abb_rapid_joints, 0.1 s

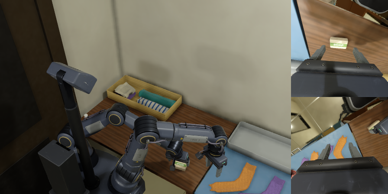R joints -3 0 -52 93 -14 72 -21, 265 -535 221, 1 0 -100, 42 91 0, 60. L joints -69 76 2 58 -33 66 97, 330 -318 66, 35 7 -94, -21 98 0, 92. Torso joints 494. Base. Camera -607 -828 1376, 62 47 -63, 57 -82 -5
T_ROB_R: MoveAbsJ [-3.4,-0.4,-52.3,93.3,-13.9,71.7,-21.4], vmax, fine, tool0;
T_ROB_R: g_MoveTo 60.3;
T_ROB_L: MoveAbsJ [-68.7,76.1,2.1,57.8,-32.6,65.9,97.1], vmax, fine, tool0;
T_ROB_L: g_MoveTo 91.7;
Set_torso [493.6];
Set_base [0.0,0.0,0.0];

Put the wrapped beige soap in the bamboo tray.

T_ROB_L: MoveAbsJ [-68.3,77.5,1.7,57.6,-32.9,64.6,97.3], vmax, fine, tool0;
T_ROB_L: g_MoveTo 88.7;
